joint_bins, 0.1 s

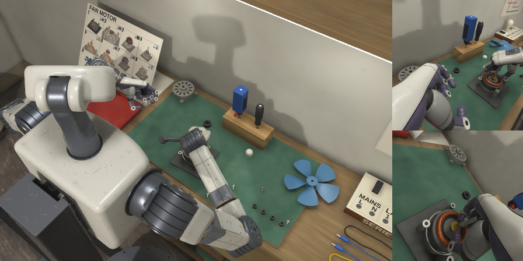R joints 26 22 -57 115 13 -77 34, 446 3 874, 2 -1 -100, 86 50 1, 8, tips 18 30 107, 18 62 108, 6 45 62, -10 43 56, -22 42 51. L joints 2 52 -7 111 94 -62 4, 438 217 968, -27 -62 -74, -91 41 -1, 23, tips 17 -20 108, 17 -73 108, 7 -43 74, -10 -40 66, -22 -39 59. Torso joints 767. Base. Camera -198 -523 2085, 47 38 -80, 60 -80 -2

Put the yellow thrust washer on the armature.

130 128 129 131 130 123 128 44 128 127 129 128 130 128 128 128 130 128 127 130 128 127 129 124 129 128 125 132 123 109 64 128 128 128 128 128 128 128 128 128 128 128 128 128 128 128 128 128 128 128
